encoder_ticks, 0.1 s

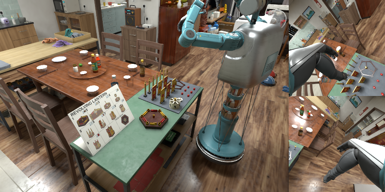R joints 121 21 -60 83 77 -115 57, 460 -109 691, 0 0 -100, 100 0 0, 96, tips 15 -12 123, 21 106 124, 4 106 125. L joints 102 63 -56 121 84 -102 51, 412 276 557, 0 0 -100, -100 5 0, 68, tips 15 -6 124, 21 -88 126, 4 -89 125. Torso joints 404. Base. Camera -550 1433 927, 65 -51 -55, -62 -79 0
3422,2283,1368,2997,2923,739,2701,96,15,-12,123,21,106,124,4,106,125,3206,2762,1413,3424,3005,889,2633,68,15,-6,124,21,-88,126,4,-89,125,404,0,0,2048

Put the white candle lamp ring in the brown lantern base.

3422,2283,1368,2997,2923,739,2700,96,15,-12,123,21,106,124,4,106,125,3115,2859,1411,3519,2982,979,2629,59,15,-15,124,21,-83,126,4,-86,125,404,0,0,2048
